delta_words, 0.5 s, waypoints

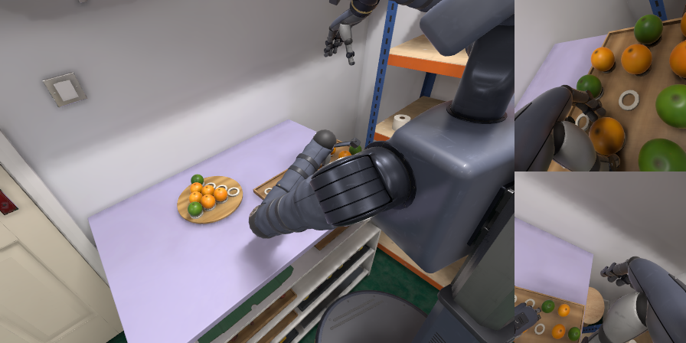R 219 253 844, 0 100 0, -38 0 92, 96, tips 15 -12 123, 21 106 124, 4 106 125, -13 107 122, -28 104 102. L 178 658 815, 0 100 0, -5 0 -100, 55, tips 15 -11 125, 24 -82 125, 7 -82 125, -10 -40 66, -21 -39 59. Base. Camera 706, -7 62 78, 99 11 0

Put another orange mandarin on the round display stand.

R right 0 L down 6 tipaway 0 close 25t501487498i499509500m499510499r500500499l501499498 B500500500
